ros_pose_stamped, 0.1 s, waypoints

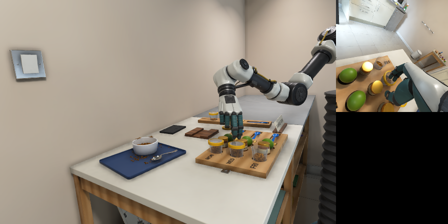R 613 -149 85, 1 0 -100, 48 88 0, 35, tips 15 24 124, 24 74 126, 6 74 125, -10 40 62, -21 39 56. Base. Camera 1099 433 316, -37 -91 -18, -92 39 -7
pose: {position: {x: 0.6133, y: -0.1493, z: 0.0854}, orientation: {x: 0.247, y: 0.969, z: -0.001, w: 0.003}}
gripper: {position: 0.0347}
thumb: {thumb_x: 0.0153, thumb_y: 0.0242, thumb_z: 0.1242}
index: {index_x: 0.0236, index_y: 0.0738, index_z: 0.1256}
middle: {middle_x: 0.0060, middle_y: 0.0740, middle_z: 0.1253}
ring: {ring_x: -0.0098, ring_y: 0.0398, ring_z: 0.0624}
little: {little_x: -0.0212, little_y: 0.0391, little_z: 0.0562}
base: {forward: 0.0000, left: 0.0000, turn_left: 0.000}

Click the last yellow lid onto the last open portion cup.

pose: {position: {x: 0.5558, y: -0.2360, z: 0.0870}, orientation: {x: 0.214, y: 0.977, z: -0.002, w: -0.002}}
gripper: {position: 0.0678}
thumb: {thumb_x: 0.0147, thumb_y: 0.0058, thumb_z: 0.1247}
index: {index_x: 0.0236, index_y: 0.0879, index_z: 0.1255}
middle: {middle_x: 0.0060, middle_y: 0.0876, middle_z: 0.1253}
ring: {ring_x: -0.0098, ring_y: 0.0397, ring_z: 0.0650}
little: {little_x: -0.0214, little_y: 0.0391, little_z: 0.0598}
